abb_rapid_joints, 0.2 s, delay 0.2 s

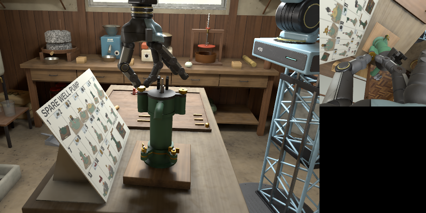R joints -8 40 17 92 -14 51 -160, 745 243 1171, 1 0 -100, -99 -17 -1, 8, tips 0 -16 175, 30 125 157, 0 15 178, -30 125 157. Torso joints 706. Base. Camera 859 985 1392, -21 -90 -37, -98 21 2
MoveAbsJ [-7.7,39.5,17.1,91.5,-13.9,50.5,-159.6], vmax, fine, tool0;
g_MoveTo 7.7;
Set_thumb [0.0,-15.8,174.7];
Set_index [30.3,124.6,157.0];
Set_middle [0.0,15.1,177.9];
Set_ring [-30.3,124.8,156.7];
Set_torso [706.5];
Set_base [0.0,0.0,0.0];

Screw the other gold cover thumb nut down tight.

MoveAbsJ [-15.3,39.3,6.3,91.2,-5.2,50.0,-124.3], vmax, fine, tool0;
g_MoveTo 9.9;
Set_thumb [0.0,-18.2,176.3];
Set_index [30.3,125.0,156.7];
Set_middle [0.0,14.3,177.9];
Set_ring [-30.3,124.4,157.2];
